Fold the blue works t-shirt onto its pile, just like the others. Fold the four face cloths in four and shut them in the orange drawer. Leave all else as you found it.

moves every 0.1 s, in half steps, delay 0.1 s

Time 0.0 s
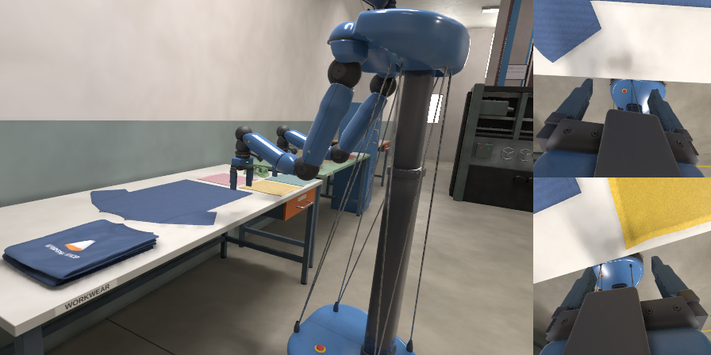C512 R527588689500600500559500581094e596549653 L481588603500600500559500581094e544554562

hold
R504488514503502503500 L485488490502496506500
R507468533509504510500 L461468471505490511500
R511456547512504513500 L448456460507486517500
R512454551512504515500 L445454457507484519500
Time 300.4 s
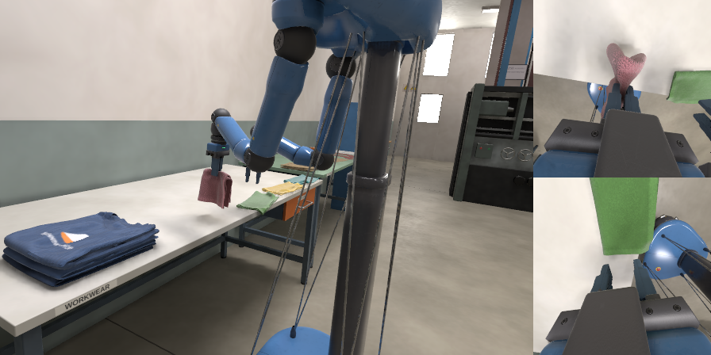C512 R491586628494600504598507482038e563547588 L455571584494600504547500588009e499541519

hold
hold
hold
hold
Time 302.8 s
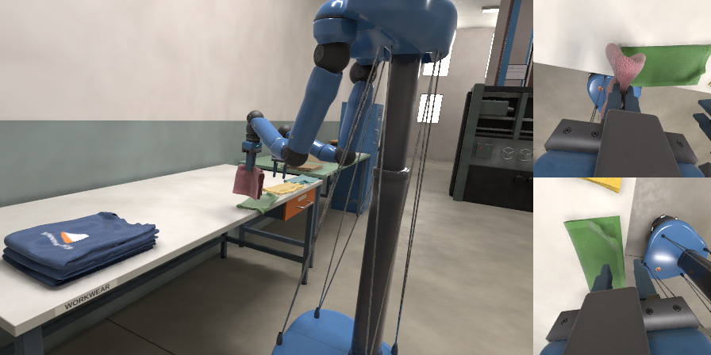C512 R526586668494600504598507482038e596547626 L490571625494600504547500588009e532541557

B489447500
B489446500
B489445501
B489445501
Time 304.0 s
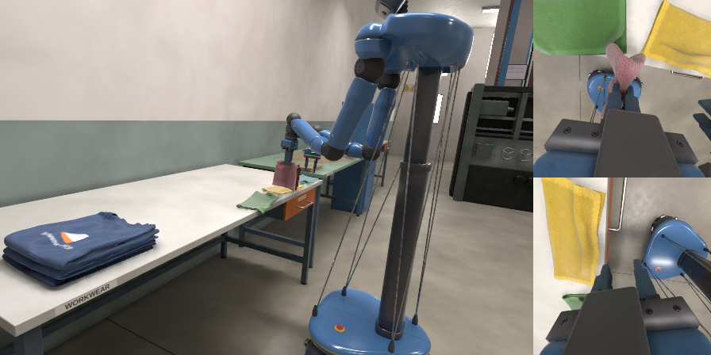C512 R573586723494600504598507482038e642547681 L536571679494600503547500588009e579541612

B491456500
B491459500
B492461500
B493464500
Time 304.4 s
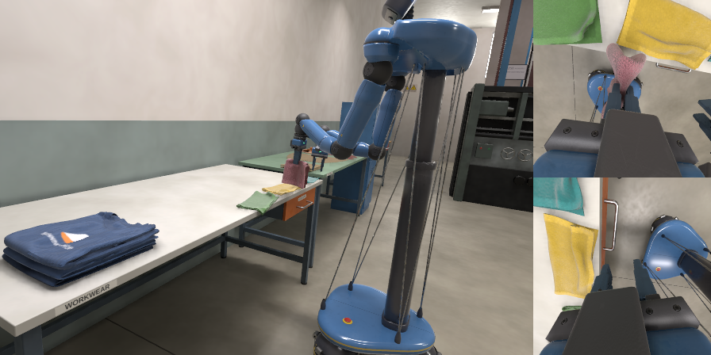C512 R585586738494600503598507482038e655547696 L549571694494600503547500588009e592541628

B494467500
B494471500
B495475500
B496479500
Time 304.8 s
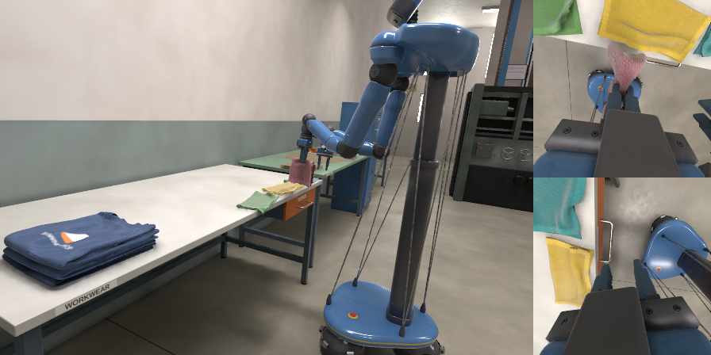C512 R594586749494600503598507482038e665547708 L558571705494600503547500588009e601541639

B496482500
B497486500
B498490500
B499494500
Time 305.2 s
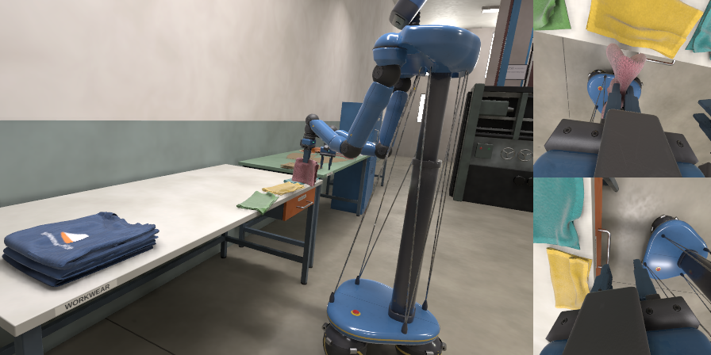C512 R599586754494600503598507482038e670547714 L563571711494600503547500588009e607541645

hold
hold
hold
hold
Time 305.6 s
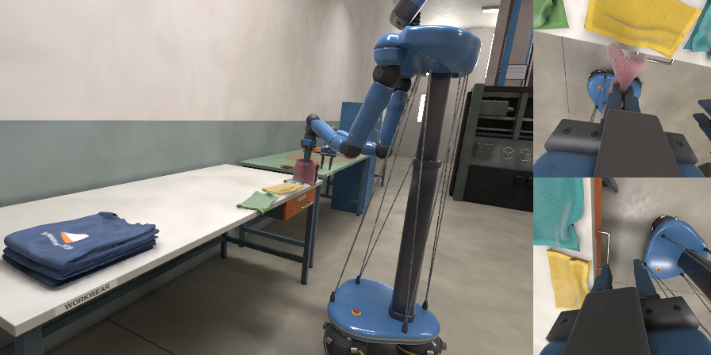C512 R600586755494600504598507482038e671547715 L563571712494600503547500588009e608541647

hold
hold
hold
hold
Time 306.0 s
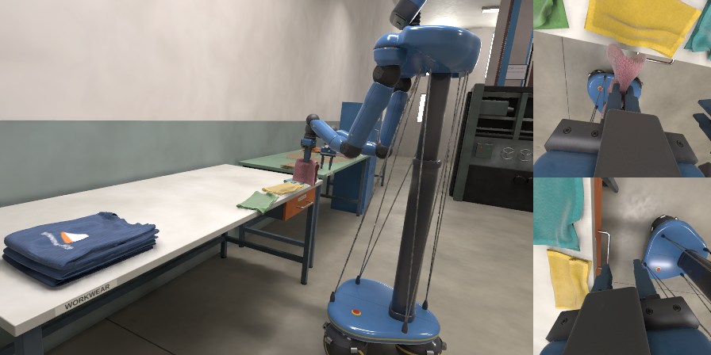C512 R600586755494600504598507482038e671547715 L563571712494600503547500588009e608541647

hold
hold
hold
hold
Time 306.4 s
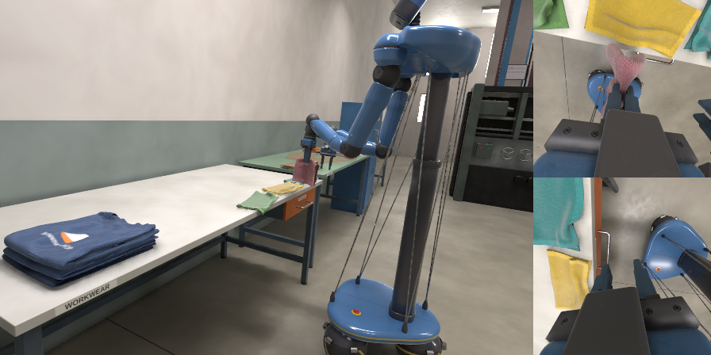C512 R599586755494600504598507482038e671547715 L563571711494600504547500588009e608541647

hold
hold
hold
R495510495502502506500 L498502484
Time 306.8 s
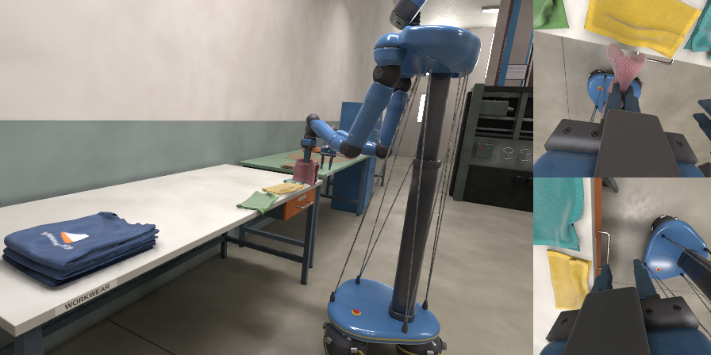C512 R600586755494600504598507482038e671547715 L563571712494600503547500588009e608541647

R487522491504506514494 L495504468
R481534484506510521500 L493506450
R476542482509512526500 L490508434501500502500
R474548480510512528500 L491510428
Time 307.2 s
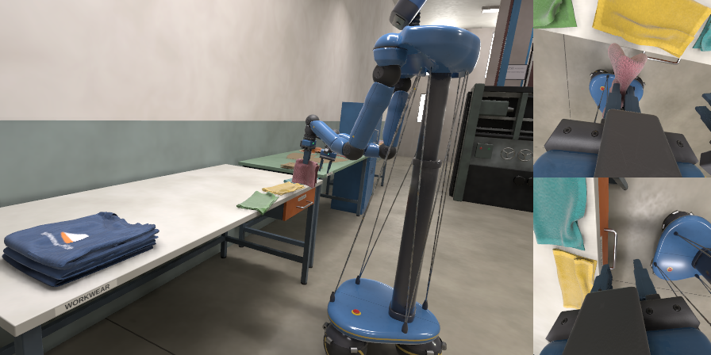C512 R596592753483598508596519477038e675548713 L562573703494600504547499588009e609542642

R471546479510512530500 L491510428501500502500
R471546479509512533500 L489510428
R472548481509512533500 L489510430499502502500
R474548482508514531500 L489510430
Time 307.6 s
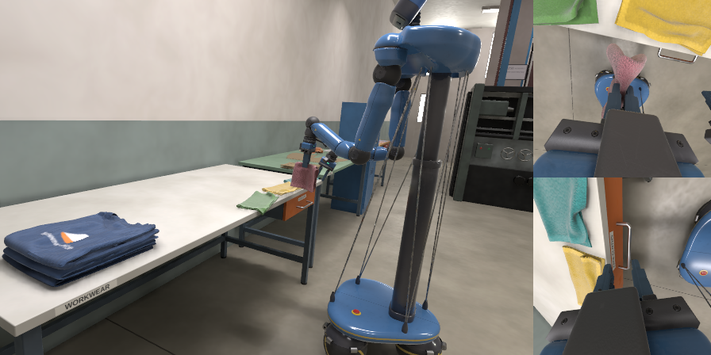C512 R590603748463591517586541471032e685548708 L559575687493600505547499588009e614546632

R474546482510514530500 L489510428501500502500
R472546481510514530500 L489510428
R474544480508512531500 L490510432
R481534484507508525500 L492508446
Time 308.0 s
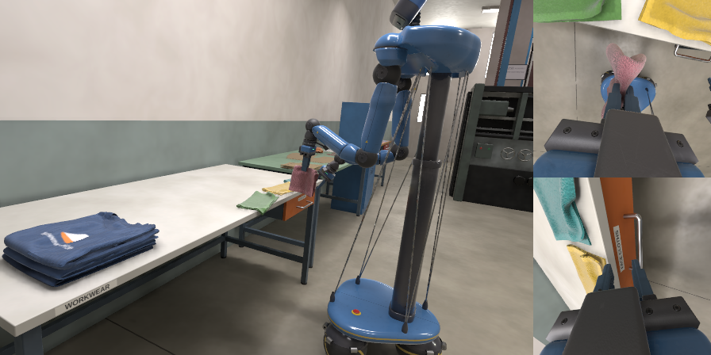C512 R584613744446579528572561466032e690547708 L557577672492600505548499588009e619547623

R487524489505506517500 L494506462499500502500
R492512494503504510500 L497502480
hold
hold
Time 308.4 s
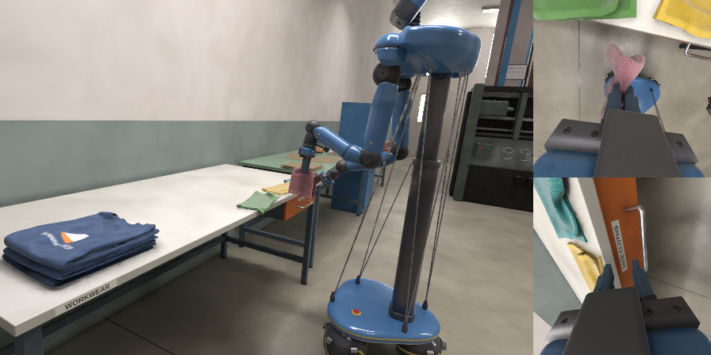C512 R581618742439572533563569466032e691547709 L556578665491599505547500588009e623548620

hold
L500500500
hold
hold
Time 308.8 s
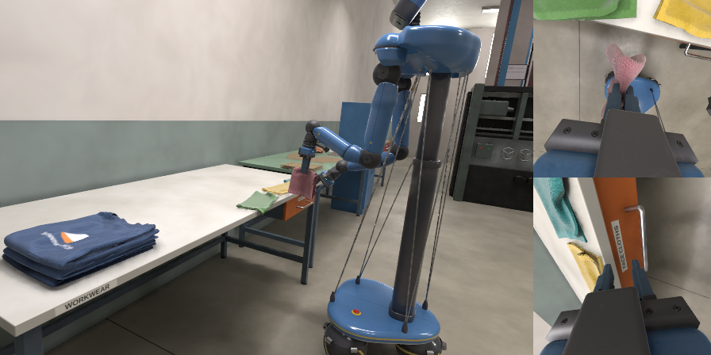C512 R581618742439572533563569466032e691547709 L556578665491599505547500588009e623548620

R500504500 L500502500
R500514500e500516500 L500514500e500514500
R500530500e500532500 L502530499e500534500
R500544500e500542500 L502544499e502542499
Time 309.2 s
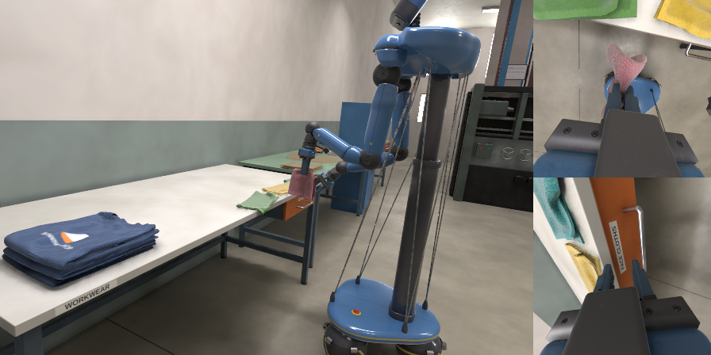C512 R581620742439572533563569466032e691548709 L556581665491599505547500588009e623549620

R500552500e496542501 L500552500e503542497
R498546501e496542501 L500548500e502540499
R500542500e500540500 L500542500e500540500
R502538499e502540499 L500536500e500540500
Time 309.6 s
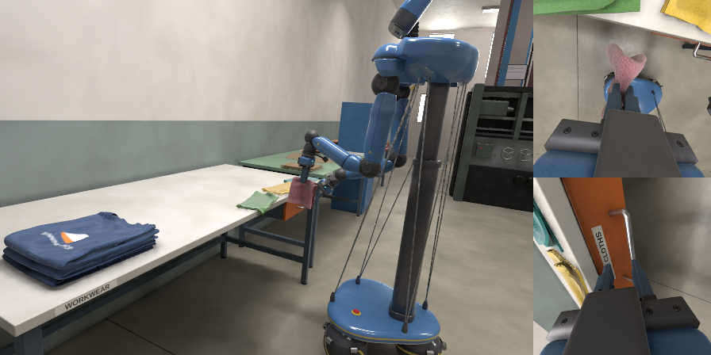C512 R581631743439572533563569466032e690558709 L556592665491599505547500588009e623558619

R502534499e502540499 L500534500e498540501
R499524498e504538499 L500522500e497538503
L500508500
R500500500
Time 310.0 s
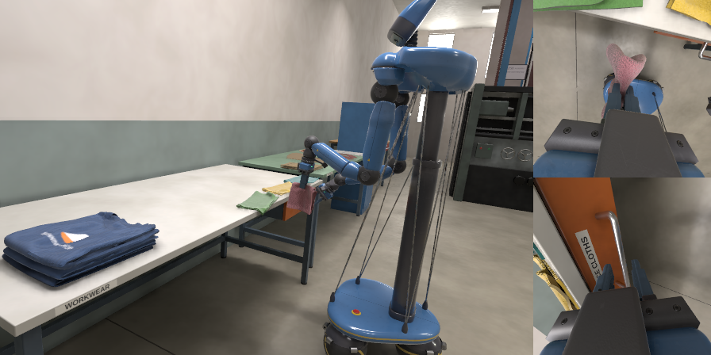C512 R581638742439572533563569466032e691566709 L556598665491599505547500588009e623567619

hold
hold
hold
hold
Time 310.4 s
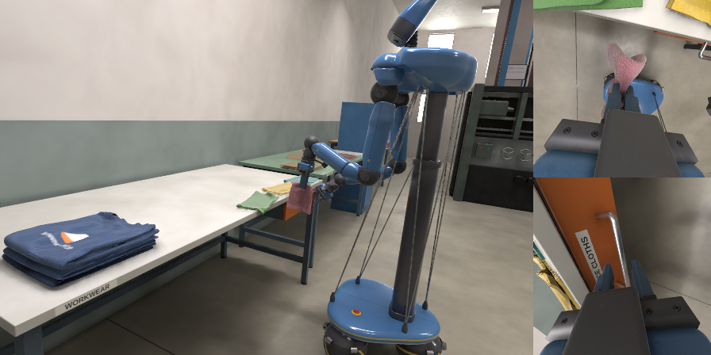C512 R581637742439572533563569466032e691567709 L556598665491599505547500588009e623567620

hold
hold
hold
R482520511
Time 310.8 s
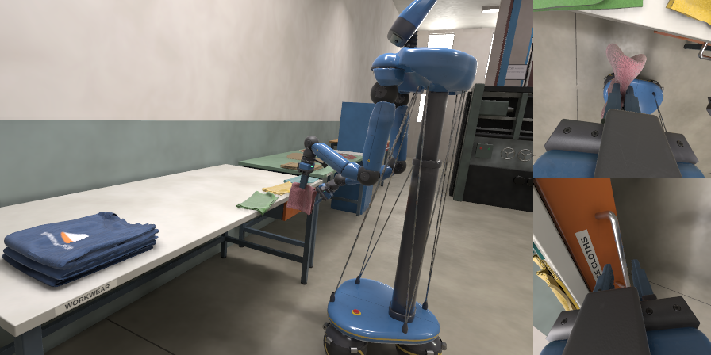C512 R581637742439572533563569466032e691567709 L556598665491599505547500588009e623567620

R465540522
R466536520
R478524512
R484520509
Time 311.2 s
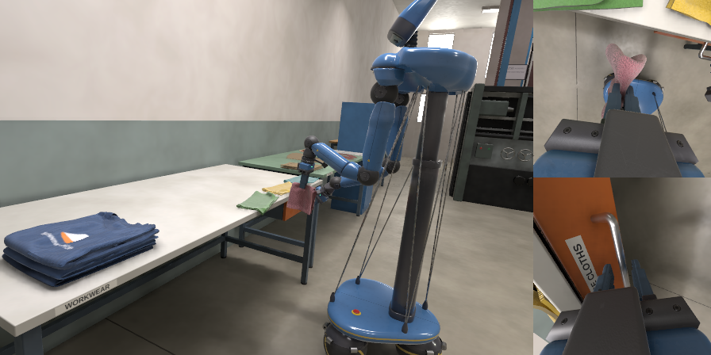C512 R575644746439572533563569466032e682567710 L556598665491599505547500588009e623567620

R488518508
R493508504
R498502501
hold
